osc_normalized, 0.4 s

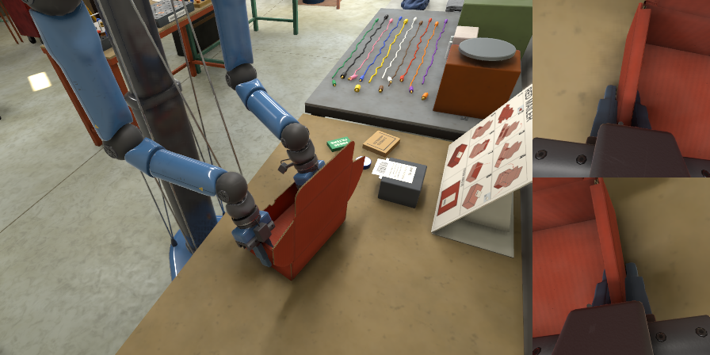R 475 -119 25, 42 1 -91, 3 -100 0, 13. L 469 126 28, 43 2 -90, 3 -100 0, 14. Base. Camera 859 -445 763, -55 50 -67, 73 68 -9

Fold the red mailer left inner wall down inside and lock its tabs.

[0.000, 0.000, 0.000, 0.000, 0.000, 0.000, 1.00, 0.001, 0.001, -0.030, 0.000, 0.000, 0.000, 0.76, 0.000, 0.000, 0.000]
